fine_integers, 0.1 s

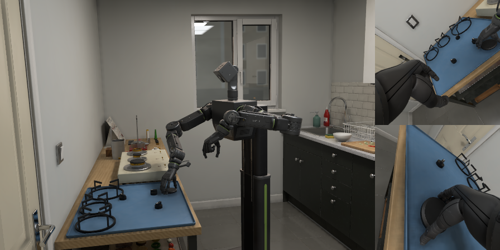R 518 100 17, 0 0 -100, 81 58 0, 81, tips 12 -11 103, 18 90 104, 3 90 105, -10 90 102, -23 87 86. L 421 401 260, -1 0 -100, -97 25 1, 26, tips 13 -13 104, 12 -66 105, 5 -37 63, -8 -34 56, -18 -33 50. Base. Camera 1103 1694 609, -40 -91 -14, -91 40 -3
51838,10005,1722,-14314,-27965,-62,8060,1231,-1115,10267,1753,8979,10396,324,8997,10536,-1014,9039,10196,-2317,8703,8620,42080,40051,25971,19219,-24802,-53,2564,1303,-1304,10427,1246,-6570,10519,542,-3685,6257,-835,-3407,5586,-1758,-3286,4965,0,0,0

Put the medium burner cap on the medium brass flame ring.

51848,10000,1708,-14321,-27975,-73,8060,1231,-615,10467,1753,8679,10496,324,8697,10536,-1014,8739,10196,-2317,8403,8720,42080,40036,25983,19225,-24807,-61,2585,1348,-1281,10428,1253,-6501,10546,542,-3686,6266,-842,-3366,5517,-1731,-3282,4953,-5,-1,-1
